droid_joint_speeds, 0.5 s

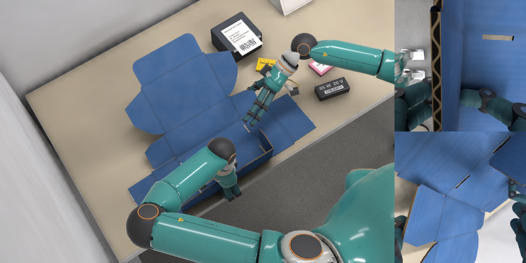R joints 69 33 -45 73 -83 62 74, 562 31 862, 1 76 -64, -77 42 48, 126, tips 0 -76 145, 12 74 146, -12 74 147. L joints 89 68 -91 117 -102 66 72, 414 212 799, 3 0 -100, 100 1 3, 0, tips 0 7 126, 12 -9 128, -12 -9 127. Torso joints 451. Base. Camera -159 493 2315, 44 -18 -88, -52 -85 -9

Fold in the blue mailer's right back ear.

[0.06, 0.07, -0.10, 0.51, -0.20, -0.06, 0.56, 0.00, 0.000, 0.000, 0.000, 0.000, 0.000, 0.000, 0.000, 0.000, 0.000, 0.00, 0.00, 0.00, 0.00, 0.00, 0.00, 0.00, 1.00, 0.000, 0.000, 0.000, 0.000, 0.000, 0.000, 0.000, 0.000, 0.000, 0.000, 0.000, 0.000, 0.000]
